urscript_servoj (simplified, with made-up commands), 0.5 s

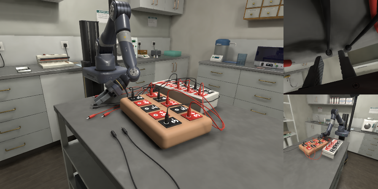R joints 12 64 85 -70 65 -34, 464 -277 871, -22 -82 -53, 96 -26 1, 31. Torso joints 549. Base. Camera 1148 -602 1170, -70 63 -34, 66 75 2
servoj([0.2059, 1.1127, 1.4841, -1.2168, 1.1298, -0.5979])
rq_move(183)
set_torso([0.549])
set_base([0.000, 0.000, 0.0000])

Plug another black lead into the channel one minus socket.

servoj([0.2059, 1.1323, 1.4770, -1.2243, 1.1272, -0.5852])
rq_move(255)
set_base([0.000, 0.000, -0.0001])
